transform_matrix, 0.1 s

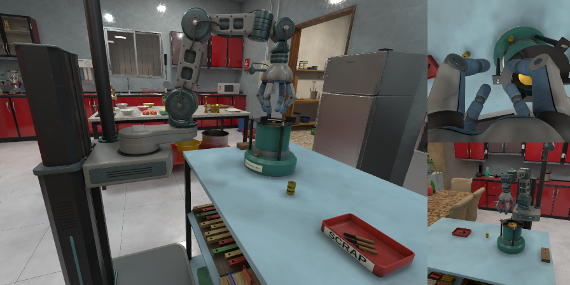R 545 -115 280, 0 0 -100, 88 47 0, 46, tips 0 -34 157, 32 0 157, 0 32 157, -35 0 157. Base. Camera 72 -758 374, 33 90 -29, 94 -34 2
matrix: -0.474 0.881 0.000 0.545 0.881 0.474 0.001 -0.115 0.001 0.001 -1.000 0.280; gripper: 0.046; thumb: 0.000 -0.034 0.157; index: 0.032 0.000 0.157; middle: 0.000 0.032 0.157; ring: -0.035 0.000 0.157
base: 0.000 0.000 0.000

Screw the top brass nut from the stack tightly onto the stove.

matrix: -0.672 0.741 -0.001 0.543 0.741 0.672 0.001 -0.164 0.001 0.000 -1.000 0.259; gripper: 0.040; thumb: 0.000 -0.029 0.157; index: 0.029 0.000 0.157; middle: 0.000 0.029 0.157; ring: -0.031 0.000 0.157
